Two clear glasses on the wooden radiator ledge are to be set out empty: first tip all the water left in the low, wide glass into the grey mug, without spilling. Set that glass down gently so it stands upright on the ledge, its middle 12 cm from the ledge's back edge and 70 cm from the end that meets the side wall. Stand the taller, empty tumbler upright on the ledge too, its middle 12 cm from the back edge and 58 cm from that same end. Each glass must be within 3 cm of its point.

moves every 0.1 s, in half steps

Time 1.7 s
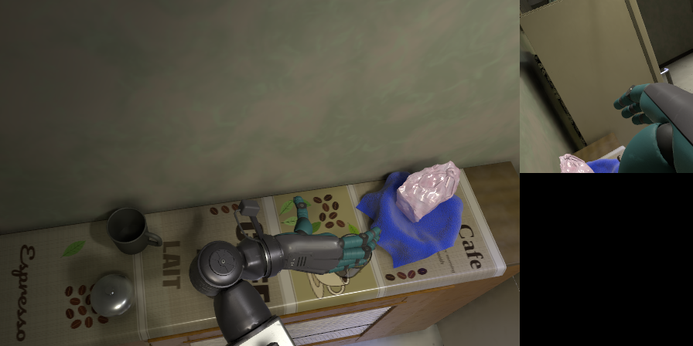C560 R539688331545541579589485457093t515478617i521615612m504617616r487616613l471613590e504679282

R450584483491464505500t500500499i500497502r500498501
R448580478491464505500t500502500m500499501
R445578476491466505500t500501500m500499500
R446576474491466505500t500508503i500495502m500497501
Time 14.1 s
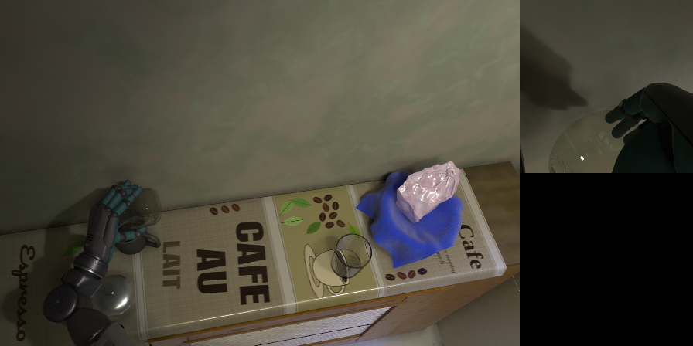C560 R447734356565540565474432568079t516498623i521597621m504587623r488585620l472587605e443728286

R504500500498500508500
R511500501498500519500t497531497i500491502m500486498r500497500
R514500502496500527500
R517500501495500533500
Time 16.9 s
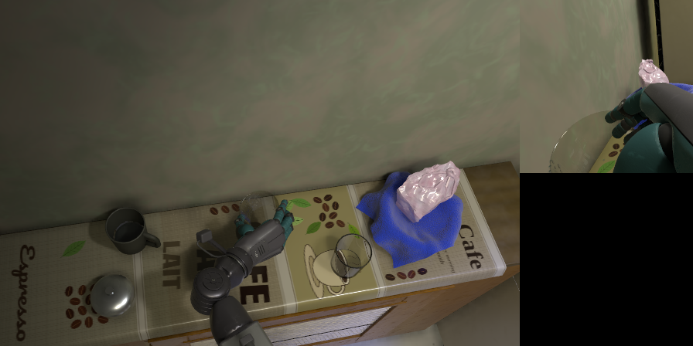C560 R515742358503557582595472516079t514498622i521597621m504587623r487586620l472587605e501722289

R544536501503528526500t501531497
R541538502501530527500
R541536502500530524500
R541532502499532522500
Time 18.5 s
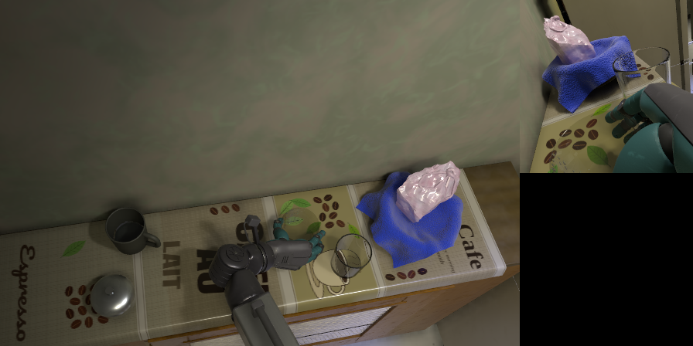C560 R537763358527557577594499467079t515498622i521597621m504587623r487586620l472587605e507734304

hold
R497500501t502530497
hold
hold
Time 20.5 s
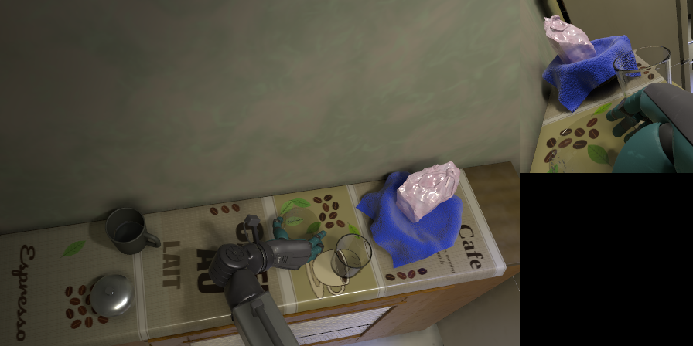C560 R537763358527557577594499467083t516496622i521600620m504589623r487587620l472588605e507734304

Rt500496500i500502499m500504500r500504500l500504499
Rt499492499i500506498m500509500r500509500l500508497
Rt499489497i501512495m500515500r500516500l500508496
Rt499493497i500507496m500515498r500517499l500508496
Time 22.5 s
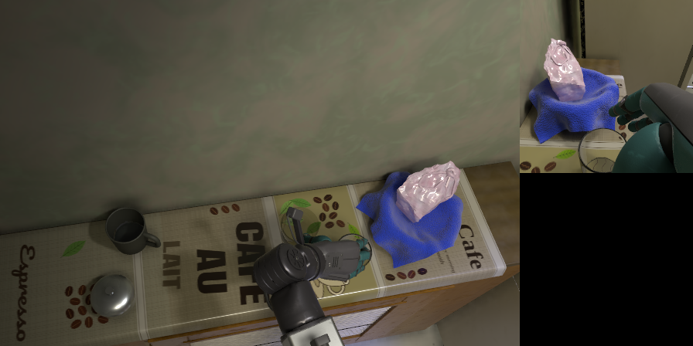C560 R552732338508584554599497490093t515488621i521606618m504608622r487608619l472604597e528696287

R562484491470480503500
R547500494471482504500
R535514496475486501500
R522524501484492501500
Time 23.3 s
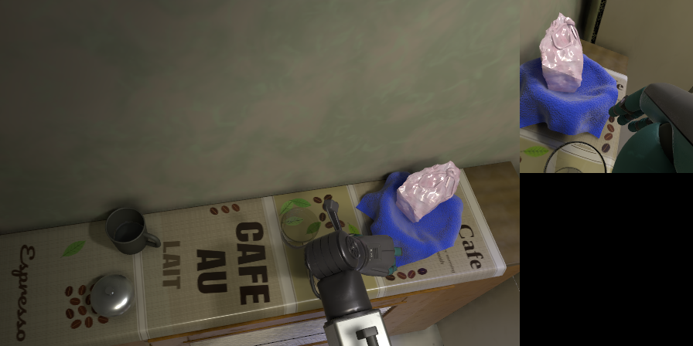C560 R564736337497594533600501506093t515488621i521606618m504608622r487608619l472604597e543693291

hold
hold
hold
hold
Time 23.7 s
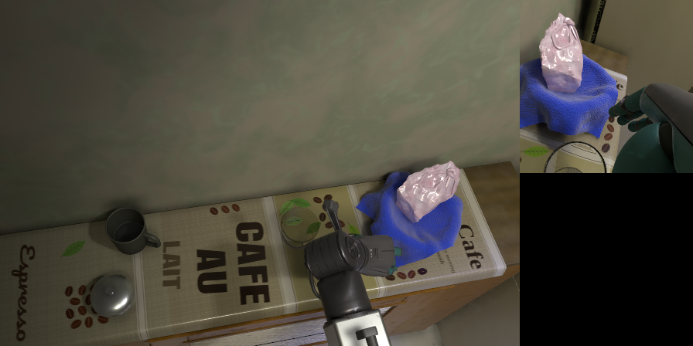C560 R564736337498594533600501505093t515488621i521606618m504608622r487608619l472604597e543693291

R496500498
hold
hold
hold
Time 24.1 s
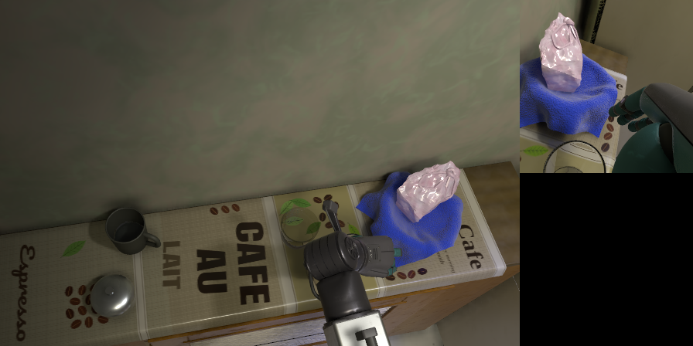C560 R564736336498594533600501505093t515488621i521606618m504608622r487608619l472604597e543693290

R499514506
R502532510501500498500
R502552514
R501562516
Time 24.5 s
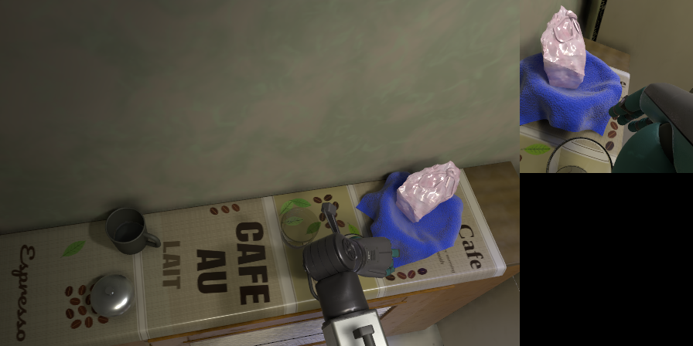C560 R565742338498594534600500505093t515488621i521606618m504608622r487608619l472604597e543698292

R500564518
R499560517
R499546513
R498532508
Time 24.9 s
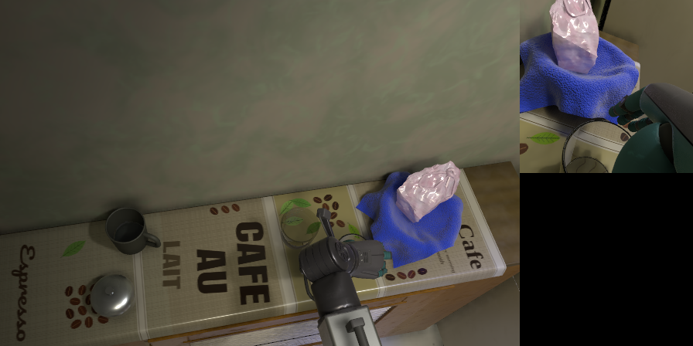C560 R565754341498594534600500505093t515488621i521606618m504608622r487608619l472604597e543708295

R498516504
hold
hold
hold
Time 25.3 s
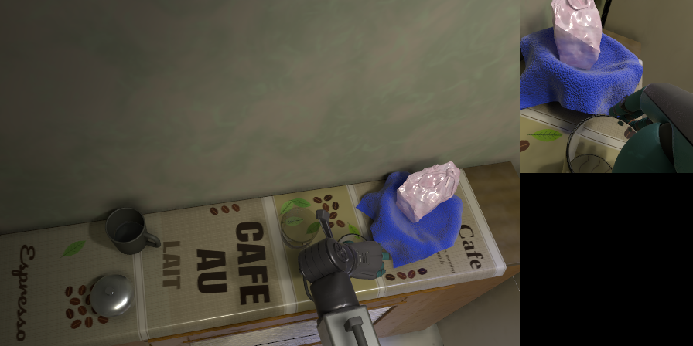C560 R565756342498594534600500505093t515488621i521606618m504608622r487608619l472604597e543710295

Rt500504501i500495502m500496501r501495501l500496503
Rt500507501i500492503m500493501r501491501l500493504
Rt500510501i500489503m500490501r500488500l500492505
Rt500509501i500489503m500490501r500489500l500492504
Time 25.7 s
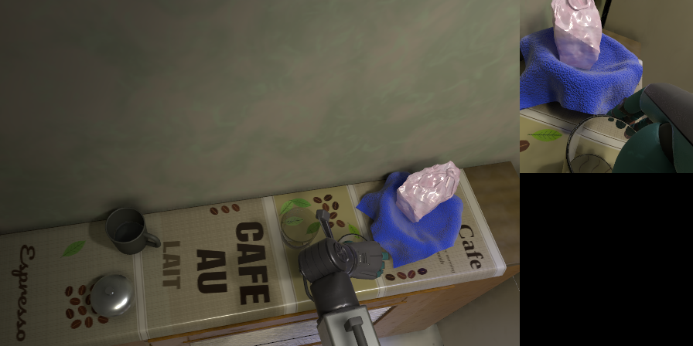C560 R565756342498594534600500505091t515494622i521599621m504602623r488599620l472598600e543710295

Rt500508500i500490502m500489500r500490500l500492503
Rt500508500i500498501m500489500r500490500l500491503
Rt500499500i500499500m500489500r500490500l500491503
Rt500504500i500492501m500501500r500496500l500496502
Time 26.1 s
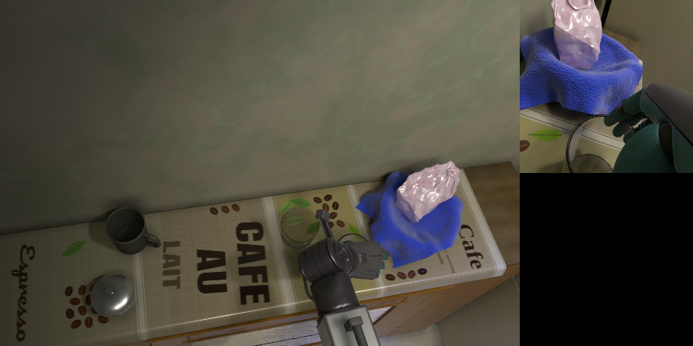C560 R565756342498594534600500505077t515499622i521594622m504588623r488586620l472587605e543710295

Rt500513501i500485502m500501500r500499500
Rt500523500i500483502m500499500
Rt500526499m500496500
Rt501526499
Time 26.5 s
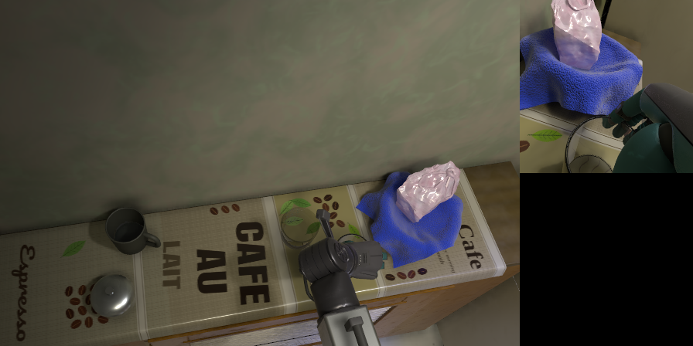C560 R565756342498594534600500505074t515499623i522590623m504588623r488585620l472586605e543710295

hold
Rt501525499i498485501
hold
R497494501
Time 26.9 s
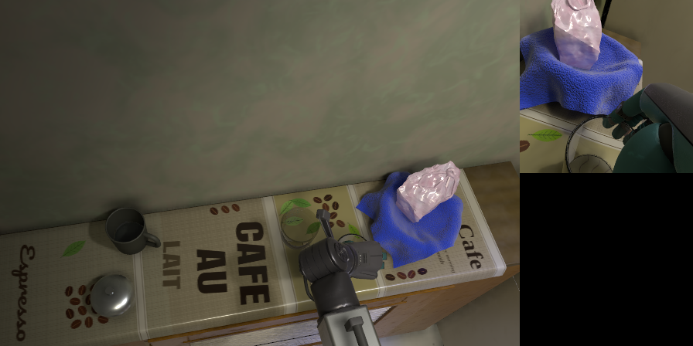C560 R565756342498594534600500505074t515500623i521590623m504587623r488585620l472586605e543710295

R497482501
R495462502
R490440502
R476426504
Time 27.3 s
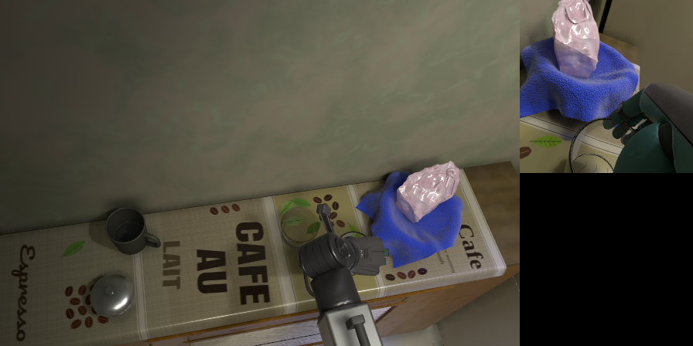C560 R564749342498594534600500505073t514501623i521589623m504588623r488585620l472586605e543704296

R452422508499500497500
R428430512
R410448513
R400464515500502500500t503523499
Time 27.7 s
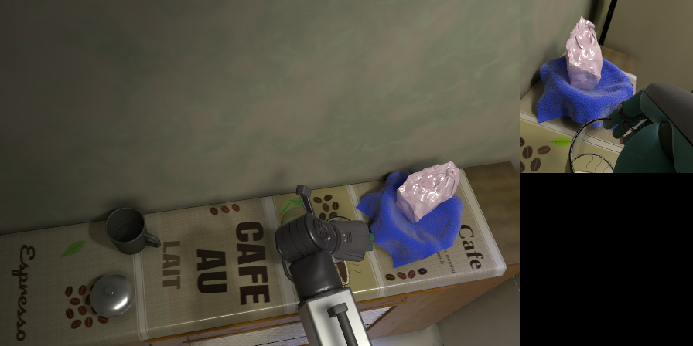C560 R551735344499594533600499505072t514501623i521589623m504588623r488585620l472586605e531692299

R396478515
R393488516502502501500
R393496516502502501500
R393506516500502500500
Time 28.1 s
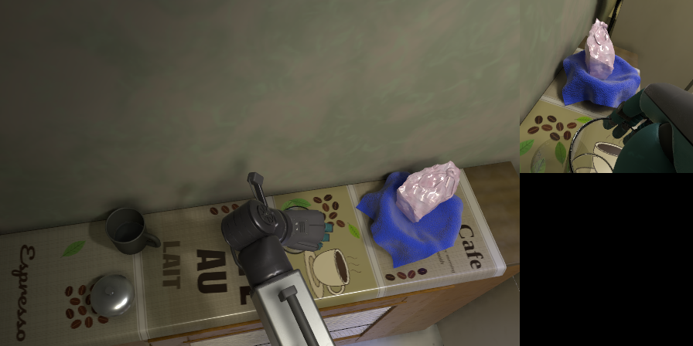C560 R529732348500594534600499503073t515501623i521589623m504588623r488585620l472586605e511690304

R396518515499502502500
R405534513499502502500
R417554512
R438566509
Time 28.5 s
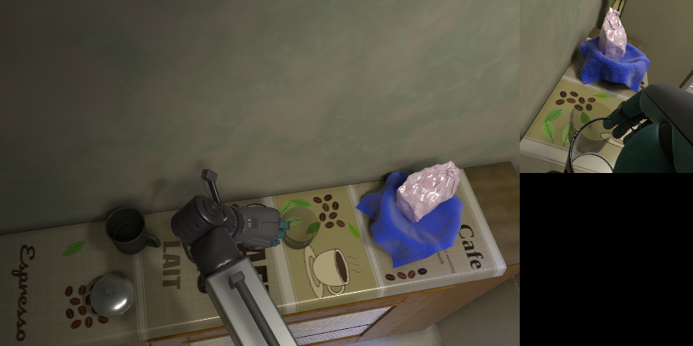C560 R509739351501594534600499502073t515501623i521589623m504588623r488585620l472586605e493696308

R465572504
R487562500
R496546500
R500526500
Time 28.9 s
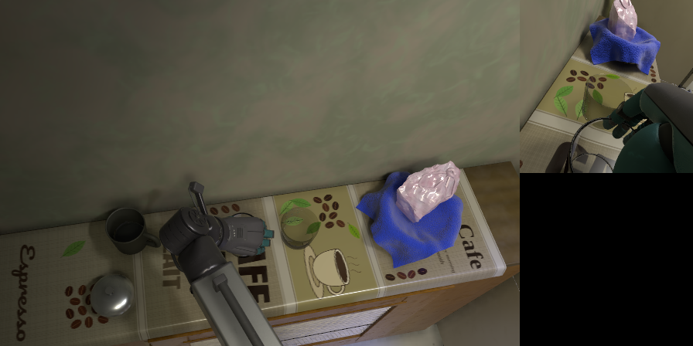C560 R504753352500594534600499502073t515501623i521589623m504588623r488585620l472586605e489707309

R500510500500500500500
hold
hold
hold
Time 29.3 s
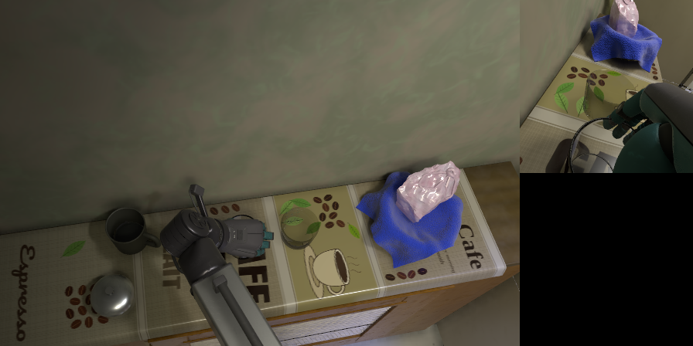C560 R504754352500594534600499502073t515501623i521589623m504588623r488585620l472586605e489709309

hold
hold
R500496500
hold
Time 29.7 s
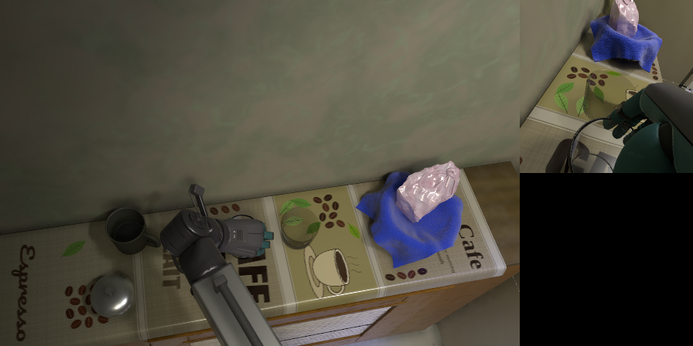C560 R504754352500594534600499502073t515501623i521589623m504588623r488585620l472586605e489708309

hold
R501498498
hold
R500500500
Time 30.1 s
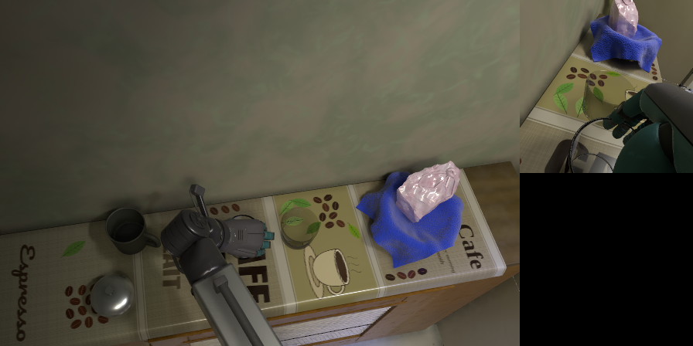C560 R504754352500594534600499502073t515501623i521589623m504588623r488585620l472586605e489708309

R499502502
R500506500
R500508500
R498508499
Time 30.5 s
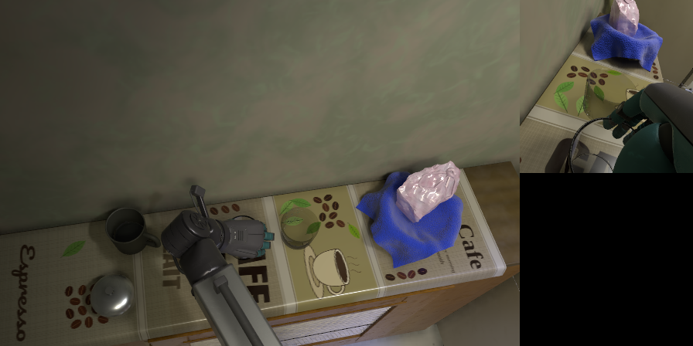C560 R505755352500594534600499502073t515501623i521589623m504588623r488585620l472586605e489709309

R498508499
R500498500
Rt499523499i500485501
hold
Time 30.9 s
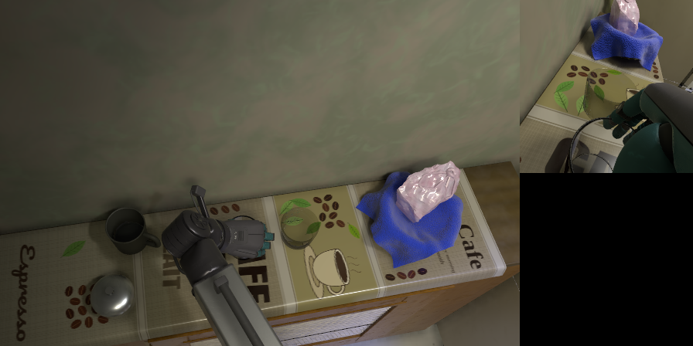C560 R505755352500594534600499502072t516501623i521589623m504588623r488585620l472586605e489709309

hold
hold
hold
R498500499t501515500i499491501
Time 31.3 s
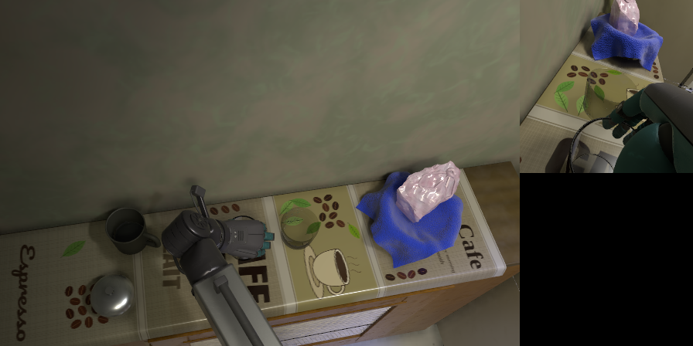C560 R505755352500594534600499502072t514501623i521589623m504588623r488585620l472586605e489710309

Rt500504500i500498500m500499500
Rt500499500i500501500m500501500
Rr500501500l500501500
Rt500499500m500501500r500502500l500502499
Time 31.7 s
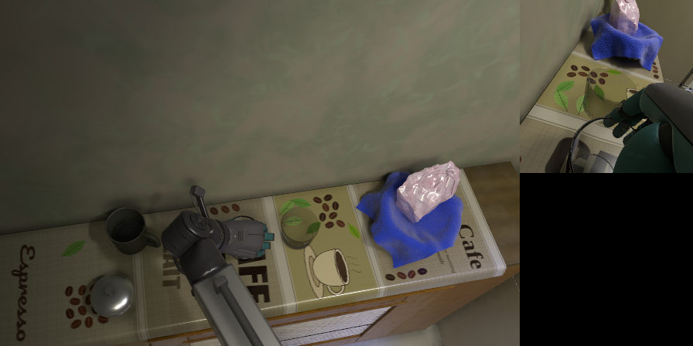C560 R504755352500594534600499502076t515499623i522592622m504589623r488585620l472586605e489710309

Rt500499500i500499500m500502500
Rt500496500i500502500m500504500r500505500l500504499
Rt500494499i500506498m500508500r500510500l500508497
Rt500492499i500510497m500511500r500511500l500508497
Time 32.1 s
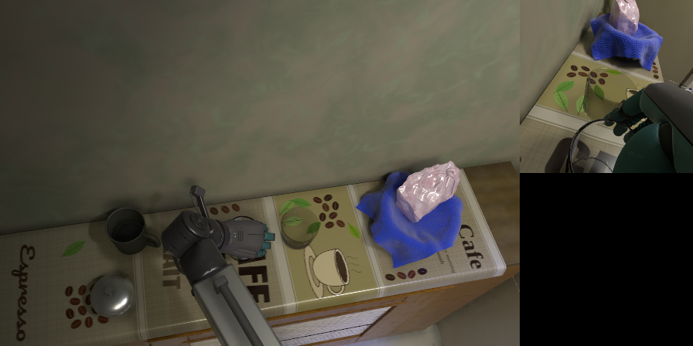C560 R504755352500594534600499502083t515496623i522594622m504593623r488591620l472590604e489710309

Ri500509497m500511500r500513500l500508496
Rt500498500l500507496
Ri500501500
R500496500
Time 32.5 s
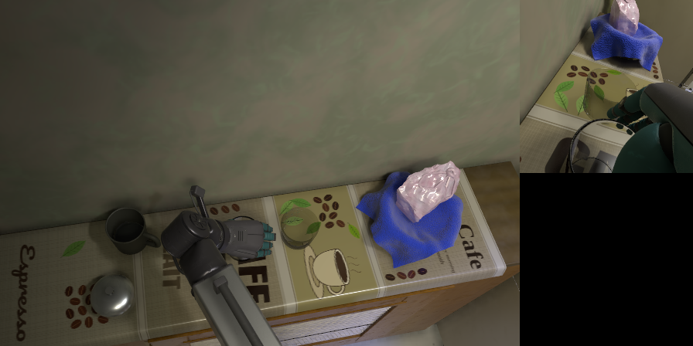C560 R504755352500594534600499502093t515491622i522603619m503604623r487603620l472600599e489710309

R499488497r500501500
R498474495
R498456490
R501442485
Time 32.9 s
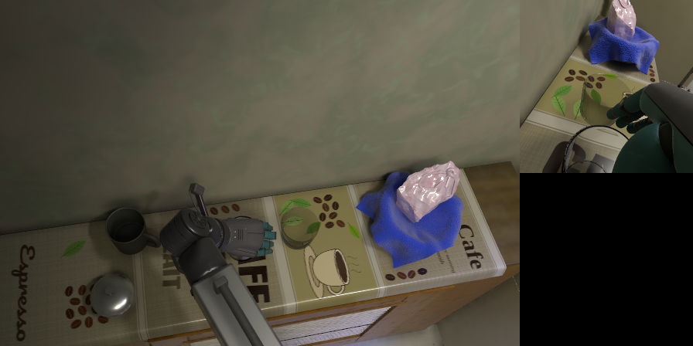C560 R504750351500594534600499502093t515491622i522602620m503604623r487604620l472601599e489705308

R503430475
R504422464
R507426452
R509436443
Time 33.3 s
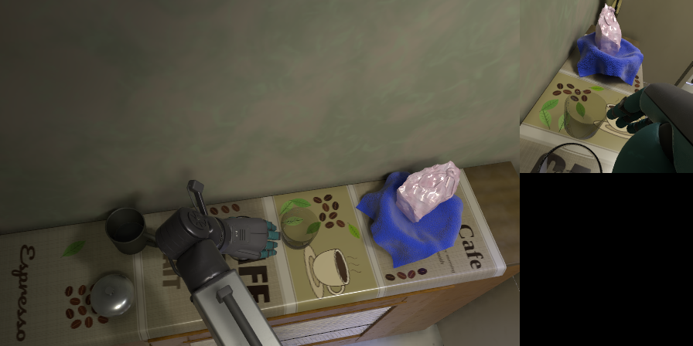C560 R505735343500594534600499502093t515491622i522602620m503604623r487605620l472601599e490692301

R512450442
R510466450
R507478461
R503488475
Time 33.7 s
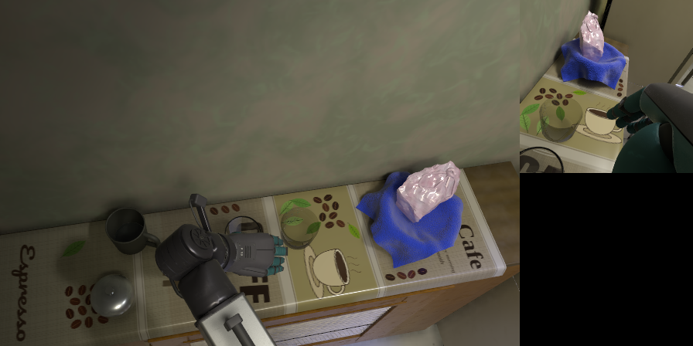C560 R507726332500594534600499502093t515491622i522602620m503604623r487605620l472601599e493685290

R501494487
hold
hold
hold
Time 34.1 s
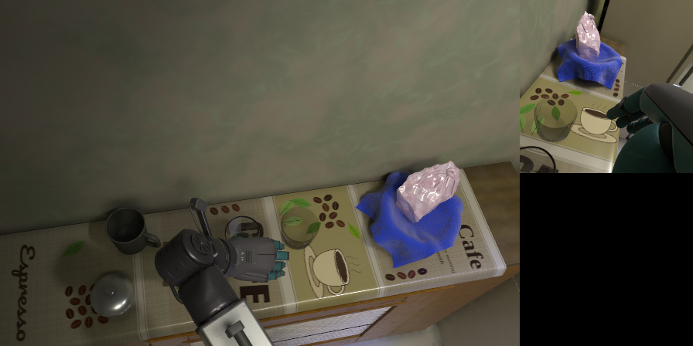C560 R508726330500594534600499502093t515491622i522602620m503604623r487605620l472601599e493684289

hold
hold
R499502502
hold
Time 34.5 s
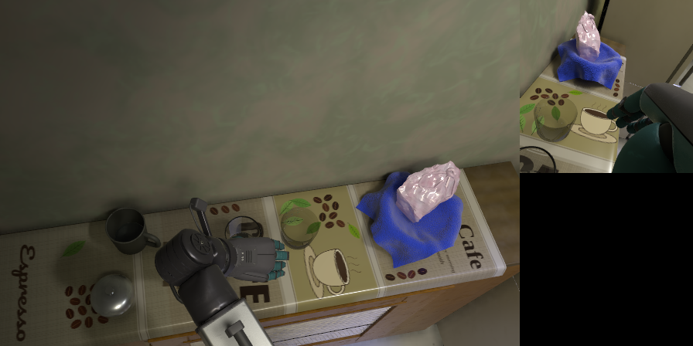C560 R508726330500594534600499502093t515491622i522602620m503604623r487605620l472601599e493684289

R499500502
hold
hold
hold
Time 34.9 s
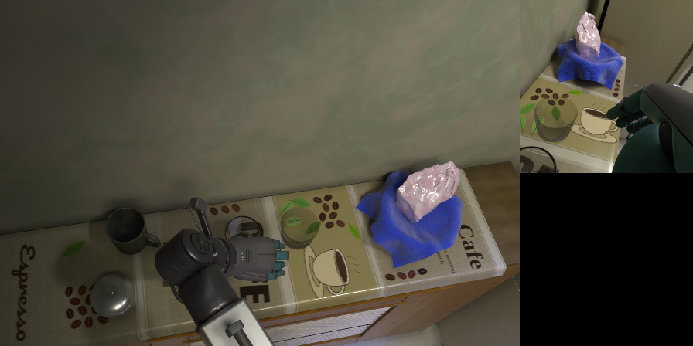C560 R508726331500594534600499502093t515491622i522602620m503604623r487605620l472601599e493684289

hold
hold
hold
hold
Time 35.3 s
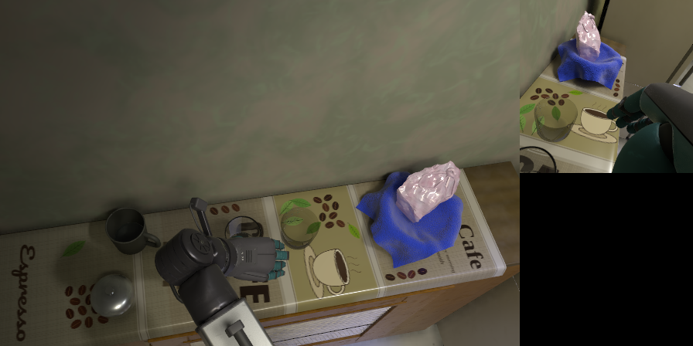C560 R508726331500594534600499502093t515491622i522602620m503604623r487605620l472601599e493684289

hold
hold
hold
hold
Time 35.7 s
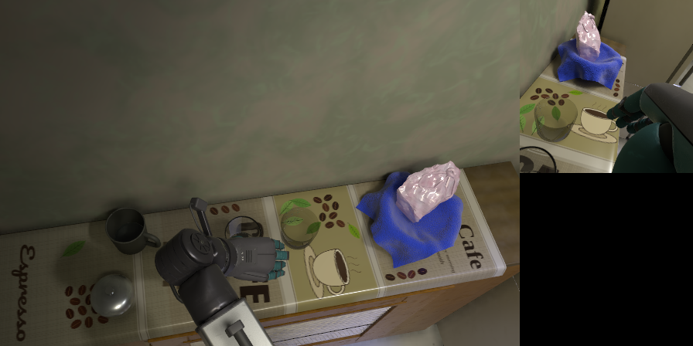C560 R508726331500594534600499502093t515491622i522602620m503604623r487605620l472601599e493684289

hold
hold
hold
hold
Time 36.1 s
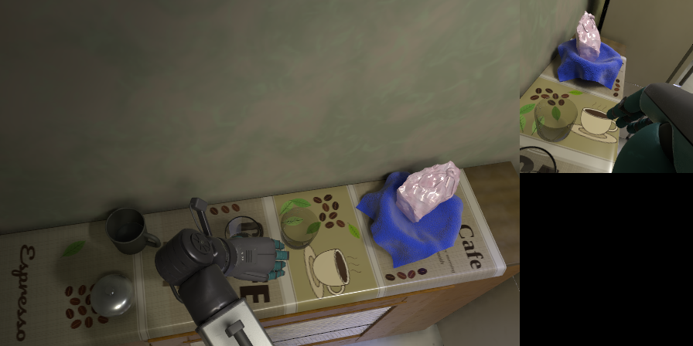C560 R508726331500594534600499502093t515491622i522602620m503604623r487605620l472601599e493684289

done
